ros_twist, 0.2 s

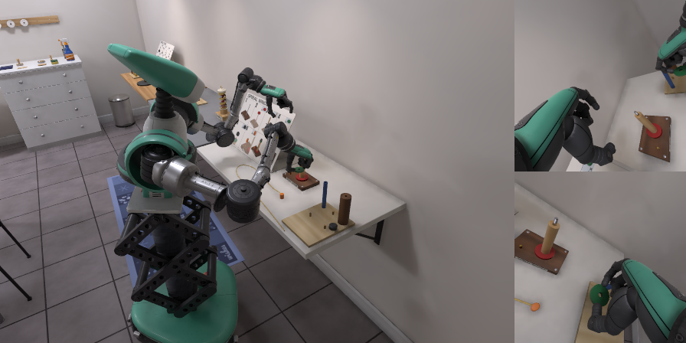R 525 -32 167, 0 0 -100, 96 28 0, 20, tips 17 22 107, 17 69 108, 6 45 63, -10 43 56, -22 42 51. L 497 223 307, 31 -8 -95, -86 40 -31, 43, tips 15 -7 120, 15 -87 121, 6 -43 75, -10 -40 66, -21 -39 60. Base. Camera 295 -1117 840, 5 85 -52, 100 -9 -4

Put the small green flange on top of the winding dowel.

right_twist: {linear: {x: 0.086, y: 0.221, z: 0.010}, angular: {x: 0.00, y: 0.00, z: 0.00}}
right_gripper: {position: 0.005}
right_thumb: {thumb_x: 0.000, thumb_y: 0.000, thumb_z: 0.000}
right_index: {index_x: 0.000, index_y: 0.000, index_z: 0.000}
right_middle: {middle_x: 0.000, middle_y: 0.000, middle_z: 0.000}
right_ring: {ring_x: 0.000, ring_y: 0.000, ring_z: 0.000}
right_little: {little_x: 0.000, little_y: 0.000, little_z: 0.000}
left_twist: {linear: {x: 0.000, y: 0.000, z: 0.000}, angular: {x: 0.00, y: 0.00, z: 0.00}}
left_gripper: {position: 0.044}
left_thumb: {thumb_x: 0.000, thumb_y: 0.000, thumb_z: 0.000}
left_index: {index_x: 0.000, index_y: 0.000, index_z: 0.000}
left_middle: {middle_x: 0.000, middle_y: 0.000, middle_z: 0.000}
left_ring: {ring_x: 0.000, ring_y: 0.000, ring_z: 0.000}
left_little: {little_x: 0.000, little_y: 0.000, little_z: 0.000}
cmd_vel: {linear: {x: 0.000, y: 0.000}, angular: {z: 0.00}}
